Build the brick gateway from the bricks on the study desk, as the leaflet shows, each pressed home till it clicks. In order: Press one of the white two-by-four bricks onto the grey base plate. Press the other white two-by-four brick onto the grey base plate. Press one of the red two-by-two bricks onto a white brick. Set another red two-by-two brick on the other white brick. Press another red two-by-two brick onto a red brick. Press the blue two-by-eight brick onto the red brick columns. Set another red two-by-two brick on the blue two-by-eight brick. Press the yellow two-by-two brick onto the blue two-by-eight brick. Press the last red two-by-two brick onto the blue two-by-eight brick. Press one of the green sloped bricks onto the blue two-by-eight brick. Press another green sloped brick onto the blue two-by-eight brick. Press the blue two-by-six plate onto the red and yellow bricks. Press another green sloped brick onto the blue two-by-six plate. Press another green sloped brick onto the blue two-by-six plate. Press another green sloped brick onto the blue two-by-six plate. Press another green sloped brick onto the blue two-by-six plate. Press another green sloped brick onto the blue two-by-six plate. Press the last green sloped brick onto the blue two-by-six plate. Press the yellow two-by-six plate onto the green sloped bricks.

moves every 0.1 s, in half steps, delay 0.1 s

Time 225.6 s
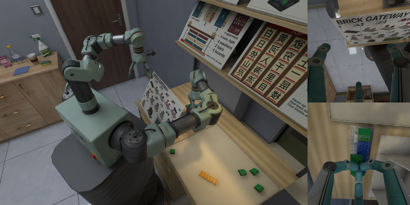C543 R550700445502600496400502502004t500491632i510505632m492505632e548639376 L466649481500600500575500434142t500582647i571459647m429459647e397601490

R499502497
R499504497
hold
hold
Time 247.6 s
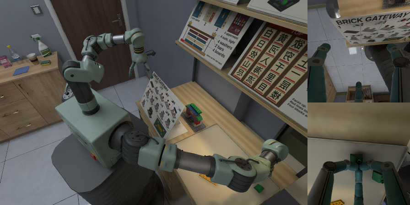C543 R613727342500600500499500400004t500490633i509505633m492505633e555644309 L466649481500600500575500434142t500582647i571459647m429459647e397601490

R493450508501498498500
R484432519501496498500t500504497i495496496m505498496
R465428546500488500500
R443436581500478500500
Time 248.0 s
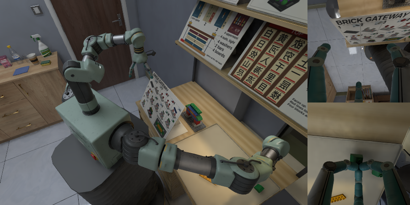C543 R612720344500600500501500400004t500490633i509505633m492504633e555641307 L466649481500600500575500434142t500582647i571459647m429459647e397601490

R424448608500466500500
R414454623500456500500
R410458628500448500500
R409458630500442500500
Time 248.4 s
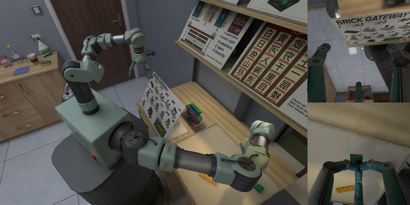C543 R601712361500600500520500402004t500490633i509505633m492505633e556637307 L466649481500600500575500434142t500582647i571459647m429459647e397601490

R408458632500438500500
R409458630499436502500
R409456630500432500500
R409458630500430500500
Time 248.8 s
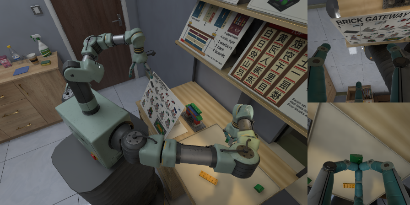C543 R587706382500600500552500414004t500490633i509505633m492505632e558635317 L466649481500600500575500434142t500582647i571459647m429459647e397601490

R407458629500430500500
R409458630500430500500
R407458629499432502500
R409458630499432502500
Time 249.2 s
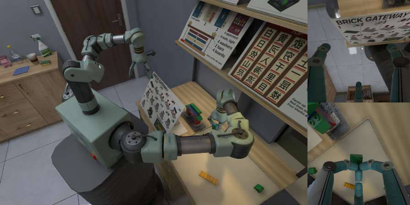C543 R572699403500600500581500441004t500490633i509505633m492505632e559631332 L466649481500600500575500434142t500582647i571459647m429459647e397601489

R409462630499436502500
R409466630502440501500
R409474630502446501500
R410480626502452501500
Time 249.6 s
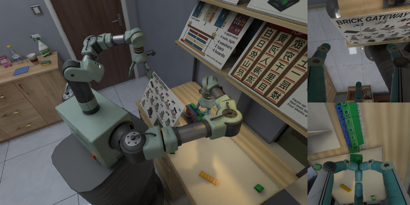C543 R558694425500600499596500473004t500490633i509505633m492505632e557627352 L466650481500600500575500434142t500582647i571459647m429459647e397601489

R420494613500462500500
R432506594500472500500
R451522567503482499500
R470534538
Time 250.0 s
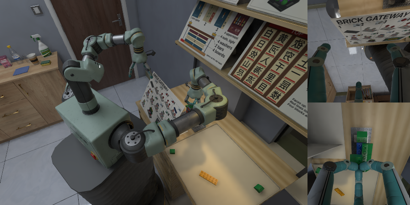C543 R546693443500600499600500494004t500490633i509505634m492505632e550626371 L466650481500600500575500434142t500582647i571459647m429459647e397601489

R485534516
hold
R498510499500500500500m504498497
hold
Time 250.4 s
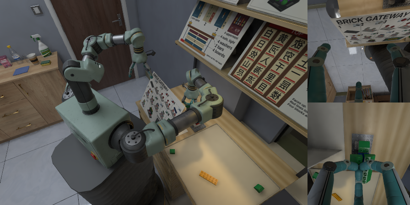C543 R543698447500600500600500497004t500490633i509505634m492505632e548629376 L466650481500600500575500434142t500582647i571459647m429459647e397601489

R499498497
hold
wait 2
R501498496
R502498494
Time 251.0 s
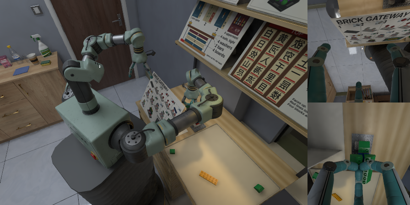C543 R543699447500600500600500497004t500490633i509505634m492505632e548629377 L466650481500600500575500434142t500582647i571459647m429459647e397601490

hold
hold
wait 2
R503500499502498501500
R506502500504498501500
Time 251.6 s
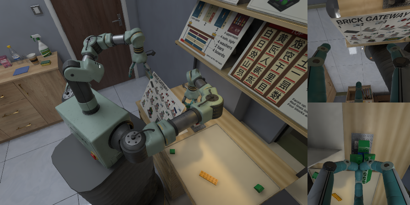C543 R543699446500600500600500497004t500490633i509505634m492505632e548629376 L466650481500600500575500434142t500582647i571459647m429459647e397601489

R506504500504498501500
hold
R499502497
R497502497
